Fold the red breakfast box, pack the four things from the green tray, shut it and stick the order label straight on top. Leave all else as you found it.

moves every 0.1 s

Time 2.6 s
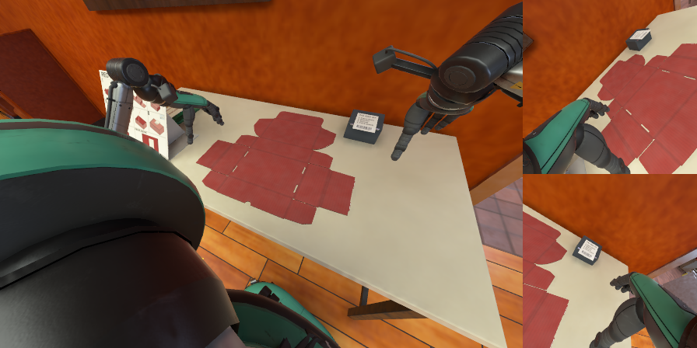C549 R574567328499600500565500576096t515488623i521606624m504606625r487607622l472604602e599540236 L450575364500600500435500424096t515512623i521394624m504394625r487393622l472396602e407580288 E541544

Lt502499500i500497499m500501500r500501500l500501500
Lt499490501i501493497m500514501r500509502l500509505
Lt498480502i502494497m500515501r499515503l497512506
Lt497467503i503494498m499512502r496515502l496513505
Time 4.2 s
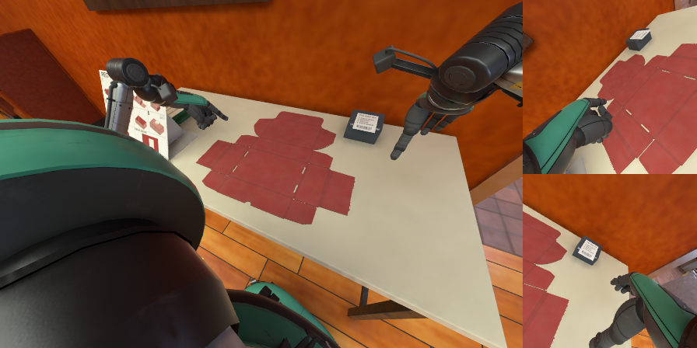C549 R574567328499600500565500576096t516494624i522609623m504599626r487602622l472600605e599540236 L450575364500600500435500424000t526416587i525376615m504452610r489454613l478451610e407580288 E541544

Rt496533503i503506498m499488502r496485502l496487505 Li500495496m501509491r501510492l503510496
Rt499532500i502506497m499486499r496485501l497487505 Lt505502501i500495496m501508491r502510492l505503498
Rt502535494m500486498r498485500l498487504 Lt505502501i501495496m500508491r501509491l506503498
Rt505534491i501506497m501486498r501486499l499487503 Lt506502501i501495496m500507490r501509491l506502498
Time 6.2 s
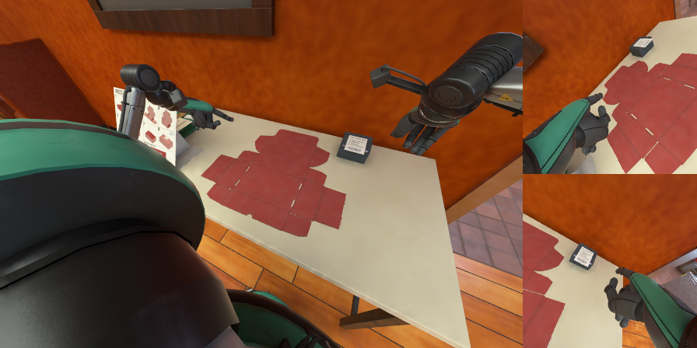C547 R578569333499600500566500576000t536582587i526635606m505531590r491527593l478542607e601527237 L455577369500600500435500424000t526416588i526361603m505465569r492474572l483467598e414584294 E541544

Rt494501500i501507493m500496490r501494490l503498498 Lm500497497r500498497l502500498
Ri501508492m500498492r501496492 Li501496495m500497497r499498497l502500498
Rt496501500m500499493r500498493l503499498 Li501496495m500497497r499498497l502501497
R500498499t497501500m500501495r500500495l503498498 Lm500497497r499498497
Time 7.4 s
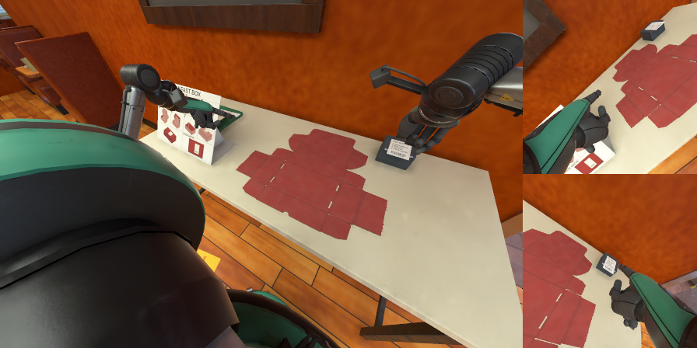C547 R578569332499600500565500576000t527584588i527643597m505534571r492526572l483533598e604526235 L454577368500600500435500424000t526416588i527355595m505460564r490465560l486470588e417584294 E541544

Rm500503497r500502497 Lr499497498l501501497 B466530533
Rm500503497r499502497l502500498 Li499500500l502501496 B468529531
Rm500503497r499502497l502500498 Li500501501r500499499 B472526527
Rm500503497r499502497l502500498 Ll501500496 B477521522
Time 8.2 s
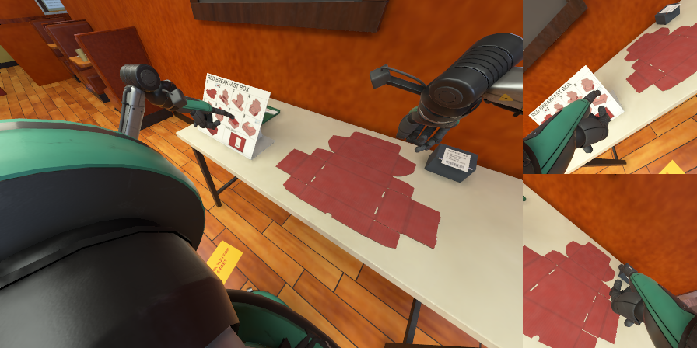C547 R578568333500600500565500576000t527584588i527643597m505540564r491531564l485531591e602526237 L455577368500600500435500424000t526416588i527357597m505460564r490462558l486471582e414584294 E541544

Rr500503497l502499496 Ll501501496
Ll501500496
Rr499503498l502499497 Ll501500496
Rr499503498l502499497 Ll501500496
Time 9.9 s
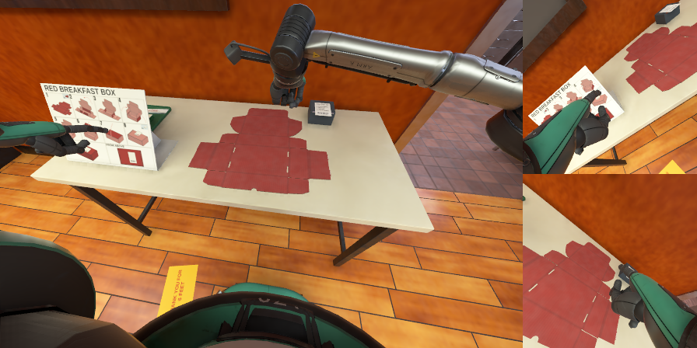C551 R505567360499600500510500599000t527584588i527643597m505540564r490538557l485529579e579525294 L383576318500600500490500400000t526416588i527357597m505460564r490462558l482471567e393583234 E506547

Rl502500495 Ll500499497
Rl502500495 Ll500498497
Rl502500495 Ll500498497
Ll500498497
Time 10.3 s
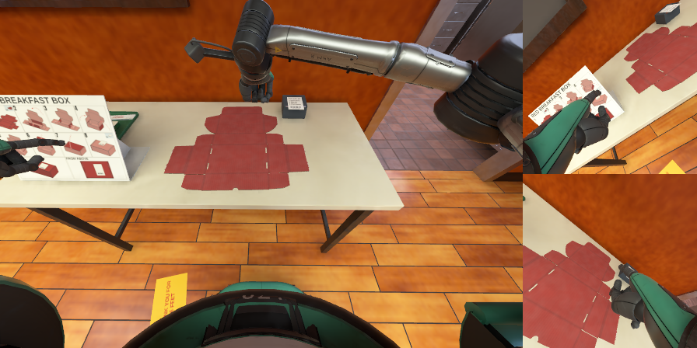C552 R492567360499600500500500600000t527584588i527643597m505540564r490538558l484528575e573525302 L375575307500600500500500400000t526416588i527357597m505460564r490462558l481469563e393582223 E500548

Rl501500496 Ll500498497
Rl501500496 Ll500498497
Rl501500496 L502502504l500498497
Rl500500496 L510513520500501500500l500498497
Rl500501497 L518524536499502500500
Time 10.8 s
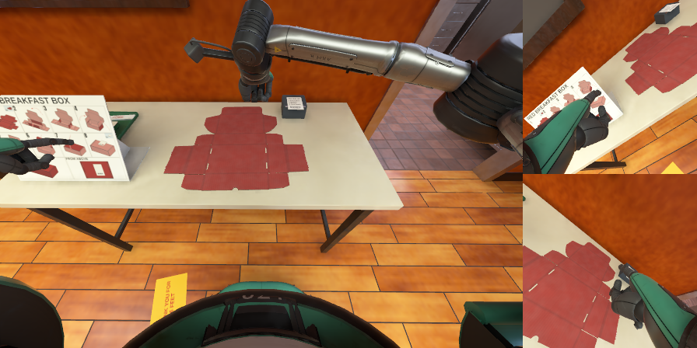C552 R492567360499600500500500600000t527584588i527643597m505540564r490538558l483528570e573525302 L378579312500600500499500400000t526416588i527357597m505460564r490462558l480466558e393582224 E500548

Rl500501497 L522530544l500498498
Rl501501497 L522530545499501500500l500498498
Rl501501497 L522530545500502500500l500498498
Rl501501497 L522529545500502500500l500498498
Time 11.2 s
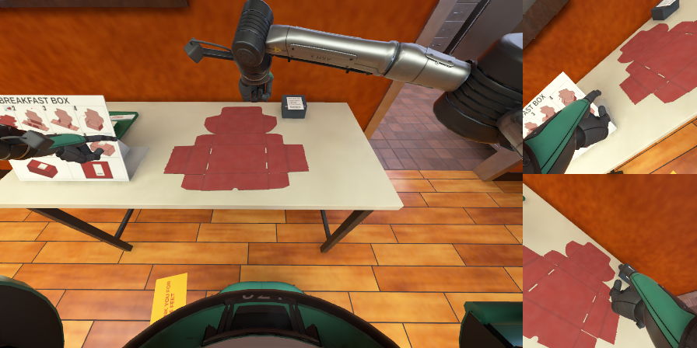C552 R492567360499600500500500600000t527584588i527643597m505540564r490538558l482529567e573525302 L387592330500600497496497400000t526416588i527357597m505460564r490462558l480464556e391581232 E500548

Rl500501497 L523530545500502500500l500498498
Rl500501497 L523530545500502500500
Rl500502497 L523530546500502500500l500499499
Rl500502497 L523530546
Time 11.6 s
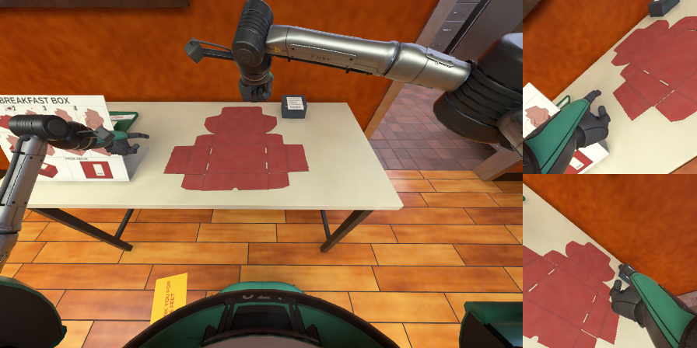C552 R492567360499600500500500600000t527584588i527643597m505540564r490538558l481531563e573525302 L396604349499600495494495400000t526416588i527357597m505460564r490462558l479462554e393581245 E500548

Rl500502497 L523530546500501500500
Rl500502497 L523530545500502500500
Rl500502497 L522529545500502500500
Rl500502497 L522530545500502500500
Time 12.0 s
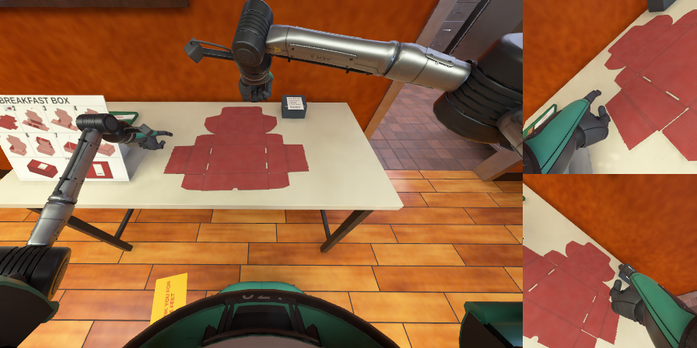C552 R492567360499600500500500600000t527584588i527643597m505540564r490538558l480533559e573525302 L405617367500600493491493401000t526416588i527357597m505460564r490462558l479462554e401582262 E500548

Rl500502497 L523530546
Rl500502498 L522527542501501500500
Rl500502498 L514515526501501501500
Rl500502498 L505505509
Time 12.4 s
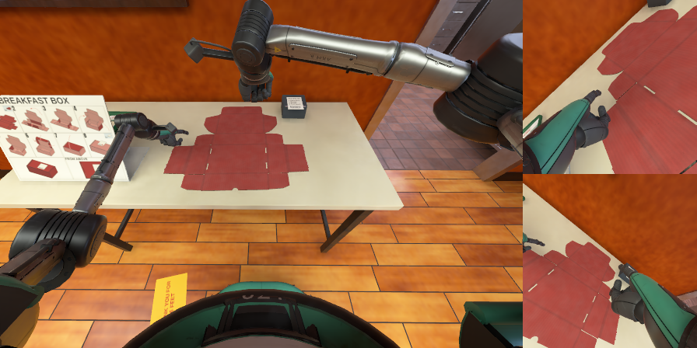C552 R492567360499600500500500600000t527584588i527643597m505540564r490538558l480535557e572525302 L412626380499600492489492401000t526416588i527357597m505460564r490462558l479462554e412579276 E500548

Rl500502498
Rl500502498
hold
hold
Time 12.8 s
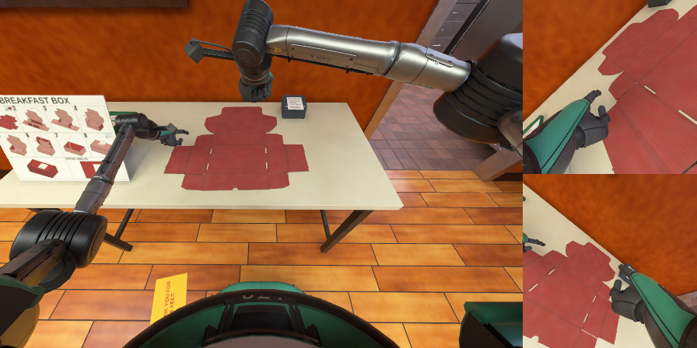C552 R492567360499600500500500600000t527584588i527643597m505540564r490538558l479537555e573525302 L412626381499600493489493401000t526416588i527357597m505460564r490462558l479462554e412579276 E500548

R500500500
R497501499499501503500
R493502498496503508500
R488503497494505513500e501503500
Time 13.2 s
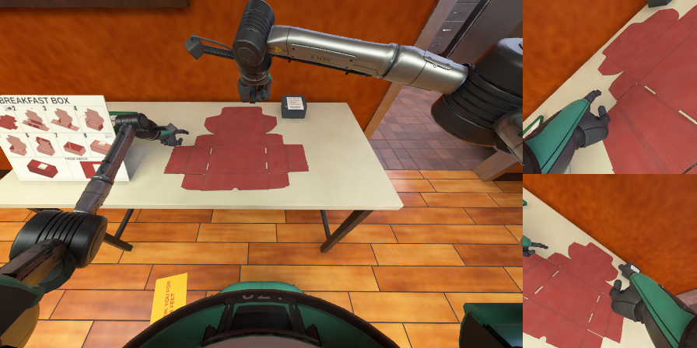C552 R490568359492600496503504600000t527584588i527643597m505540564r490538558l479538555e573526302 L412626381499600493490493401000t526416588i527357597m505460564r490462558l479462554e412579276 E500548

R484503496491507518500e504504499
R479502495488509523500e504507499
R475500494485512528500e505510499
R472494495482516533500e505511499
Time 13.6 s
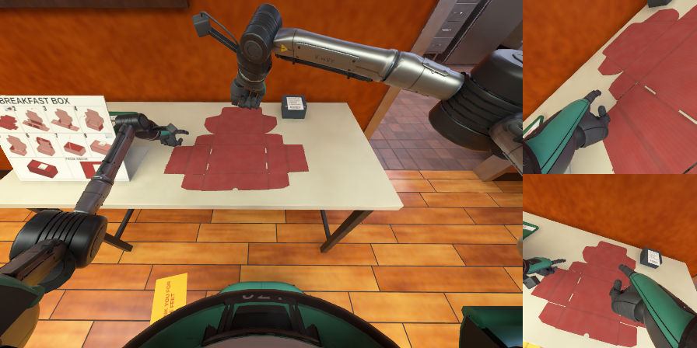C552 R479568356457589483513525596000t527584588i527643597m505540564r490538558l479538555e574528302 L412626381499600493490493401000t526416588i527357597m505460564r490462558l479462554e412579276 E500548

R471489497478519537500e505514499
R471480501473522541500e506515498
R474473506468526545500e508516497
R480465514464529548500e508517497
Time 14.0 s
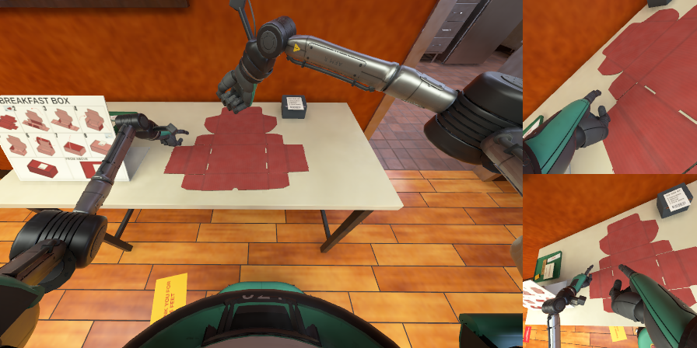C552 R466557357410538480513569571000t527584588i527643597m505540564r490538558l479538555e576534301 L412626381499600493490493401000t526416588i527357597m505460564r490462558l479462554e412579276 E500548

R489459524459531551500e508519496
R500455535454533554500e508520495
R511456543451532556500e507522495
R517465543456528554500e504523495
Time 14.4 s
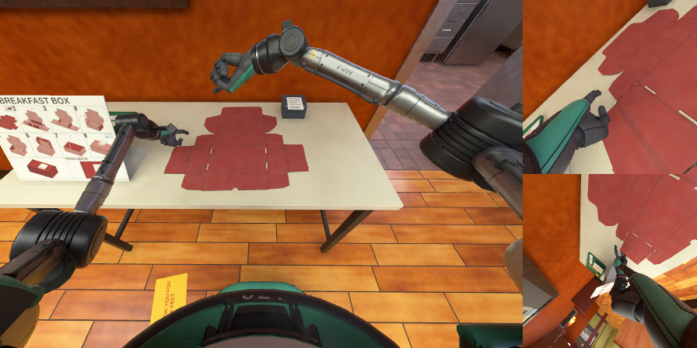C552 R467536374410464524467593517000t527584588i527643597m505540564r490538558l479538555e578541300 L412626381499600493489493401000t526416588i527357597m505460564r490462558l479462554e412579276 E500548

R516479538466524548500e500523495
R510492527477521540500e496522496
R503505517485520533500e492523497
R502514512487521527500e489522497
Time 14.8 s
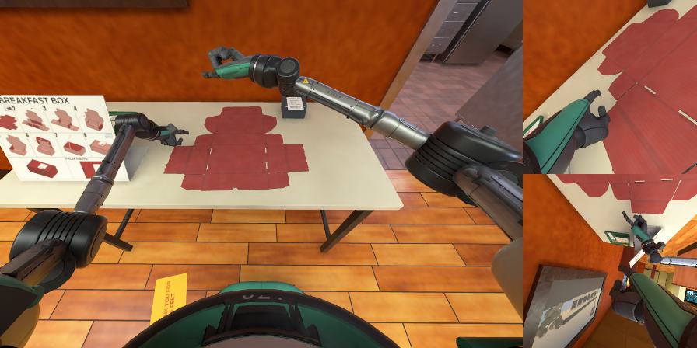C552 R472533386451438562426566508000t527584588i527643597m505540564r490538558l479538555e577550298 L412626381499600493489493401000t526416588i527357597m505460564r490462558l479462554e412579276 E500548

R507522513484523524500e488522496
R517526515478525527500e487522495
R529534519469527533500e487523495
R543540524460529544500e486522494 L500499500
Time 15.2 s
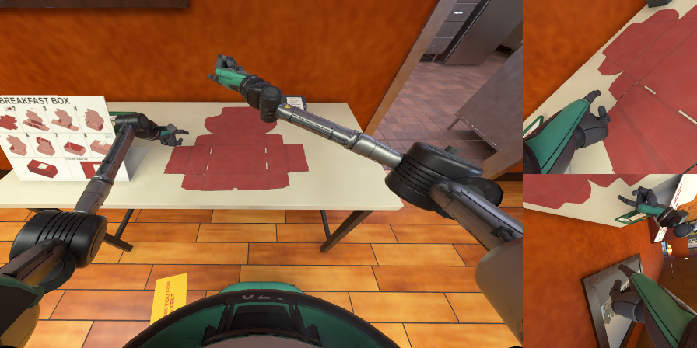C552 R483546395503458591408535519000t527584588i527643597m505540564r490538558l479538555e572559297 L412626381499600493489493401000t526416588i527357597m505460564r490462558l479462554e412579276 E500548

R552547525454529555500e486521494
R551546521455528560500e488518493
R546544513461527560500e490516494
R537541506466526557500e491513494
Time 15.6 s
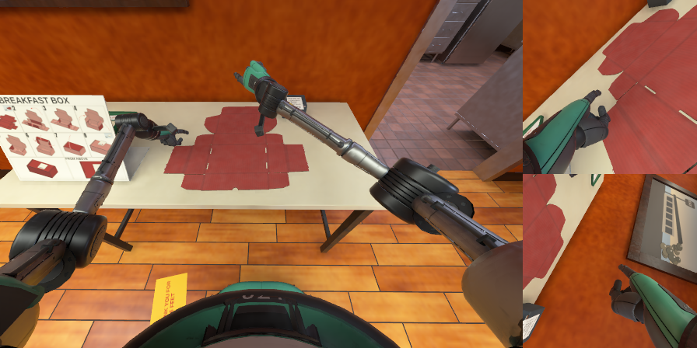C552 R505569402542537583418477552000t527584588i527643597m505540564r490538558l479538555e567566294 L412626381499600493490493401000t526416588i527357597m505460564r490462558l479462554e412579276 E500548

R531541501469526553500e492512494
R526541496471526549500e493511494
R526547491471527545500e496512493
R528555486470527540500e499513491
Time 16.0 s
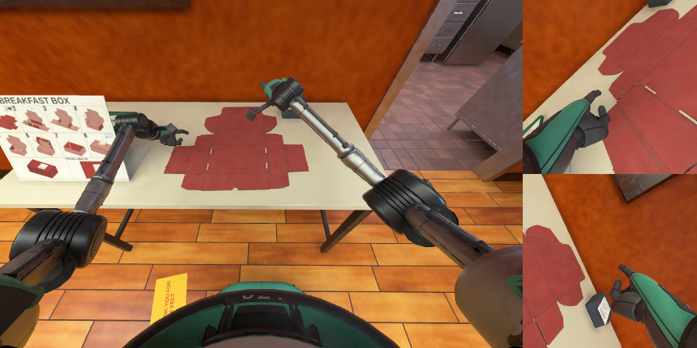C552 R515590398520589542467466588000t527584588i527643597m505540564r490538558l479538555e565572291 L412626381499600493490493401000t526416588i527357597m505460564r490462558l479462554e412579276 E500548

R531562481470523530500e504513490
R533562479473515518500
R533555478478507509500
R530546480483502504500
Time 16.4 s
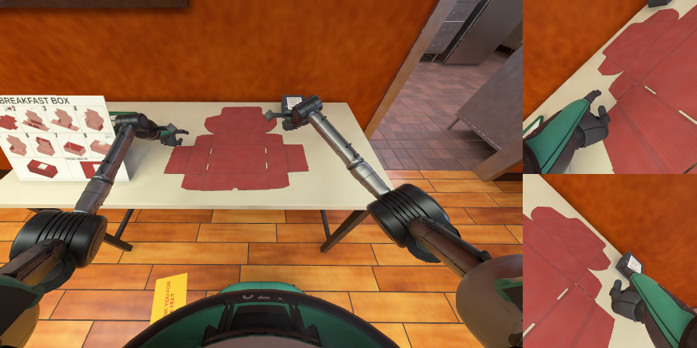C552 R528615388501600505491495599000t527584588i527643597m505540564r490538558l479538555e568577287 L412626381499600493489493401000t526416588i527357597m505460564r490462558l479462554e412579276 E500548

R526537483487500501500
R519526486491499500500
R512516491495499500500
R506507496
